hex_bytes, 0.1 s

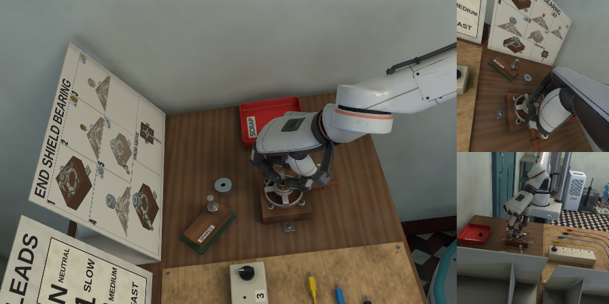R 4 774 557, -3 100 1, -84 -3 54, 0, tips 24 50 155, 26 80 157, 9 64 89, -15 61 80, -32 59 72. Base. Camera 835, -11 76 64, 99 14 0

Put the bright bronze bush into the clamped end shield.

8037FD7E7800800800FFF800800800800800800800800800800800800800800800800800800
